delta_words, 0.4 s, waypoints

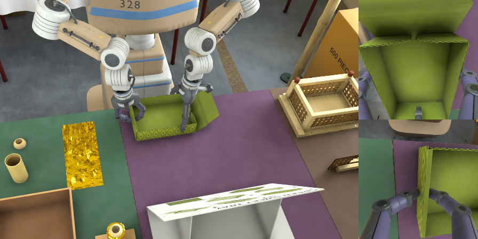R -47 1092 798, 17 99 4, 96 -17 24, 8, tips 0 -5 144, 0 20 146. L 112 1074 832, -17 98 -3, 24 1 -97, 126, tips 0 73 146, 0 -82 141. Base. Camera 1123, 9 80 59, 99 -11 0

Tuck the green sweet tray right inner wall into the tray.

R left 8 up 44 near 1 tipnear 1 tipleft 2 open 28t500479502i500507500 L left 1 down 1 near 1 tipaway 0 close 3t500492503i500515506 B500500500
